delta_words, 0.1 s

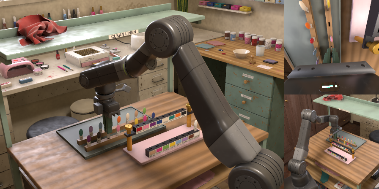R -144 640 1180, 0 100 0, 59 0 -81, 5. Base. Camera 706, -1 39 92, 100 3 0

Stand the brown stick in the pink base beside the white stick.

R right 5 up 32 close 5 B500500500
